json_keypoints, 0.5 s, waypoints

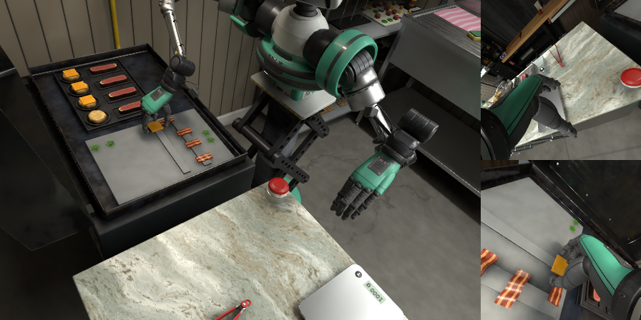R 492 -123 26, 0 0 -100, 100 -6 0, 35, tips 15 12 125, 15 81 126, 7 43 74, -10 40 66, -22 39 59. L 321 495 193, 0 0 -100, -100 0 0, 96, tips 15 12 123, 21 -106 124, 4 -106 125, -13 -107 122, -28 -104 102. Base. Camera 943 668 848, -52 -46 -72, -76 64 14
{"right": {"points": [491.6, -123.5, 146.4, 464.6, -121.7, 26.3, 519.2, -124.8, 26.4], "thumb": [15.5, 12.4, 124.7], "index": [14.7, 80.9, 125.6], "middle": [6.6, 43.2, 73.7], "ring": [-9.7, 40.0, 66.1], "little": [-21.6, 39.4, 59.1]}, "left": {"points": [321.4, 495.1, 312.9, 263.3, 495.1, 193.0, 379.3, 495.0, 192.9], "thumb": [15.0, 12.0, 123.1], "index": [21.1, -105.6, 124.2], "middle": [3.9, -106.2, 125.3], "ring": [-12.6, -106.9, 121.5], "little": [-28.2, -104.4, 102.2]}, "base": [0.0, 0.0, 0.000]}

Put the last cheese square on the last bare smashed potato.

{"right": {"points": [492.1, -123.5, 147.4, 468.8, -121.8, 27.3, 516.0, -124.6, 27.5], "thumb": [14.5, 17.4, 124.7], "index": [14.7, 75.9, 125.6], "middle": [6.6, 43.2, 73.8], "ring": [-10.4, 40.2, 66.1], "little": [-21.4, 39.4, 59.1]}, "left": {"points": [321.8, 495.3, 313.6, 263.8, 495.3, 193.6, 379.8, 495.2, 193.6]}}
